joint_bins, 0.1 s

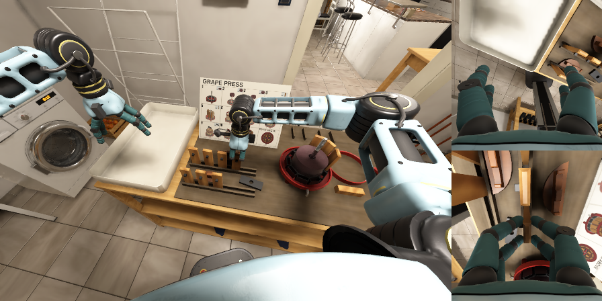R joints 89 43 -100 103 -93 80 -94, 464 -154 971, 0 0 -100, 91 -42 0, 9, tips 19 -12 132, 19 13 132, -19 13 131, -19 -12 132. L joints 102 41 -90 84 -82 98 -46, 529 202 1129, 0 0 -100, 0 -100 0, 112, tips 19 66 131, 19 -66 131, -19 -66 131, -19 66 131. Torso joints 769. Base. Camera 127 -18 1462, 60 -15 -79, -25 -97 0

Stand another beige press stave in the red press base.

128 128 128 128 128 129 128 0 128 131 127 128 124 126 128 124 126 128 132 125 128 128 128 128 128 128 128 255 128 128 128 128 128 128 128 128 128 128 128 128 128 128 128 128
